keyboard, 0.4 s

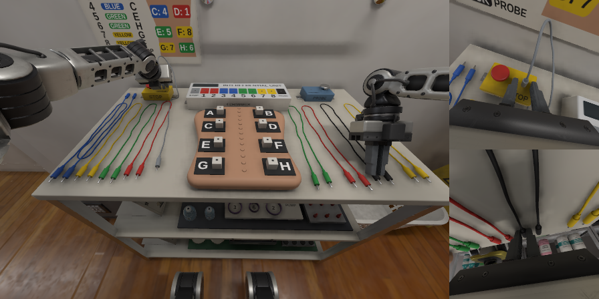R 375 329 247, -1 77 -64, 100 0 -2, 10. L -249 288 641, -10 68 73, 99 1 12, 26. Base. Head 0 46. Camera 345, 0 72 70, 100 0 0

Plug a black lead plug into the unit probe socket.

R> a3 r33 w6 i2 x10 L> d2 r30 s15 i1 x6
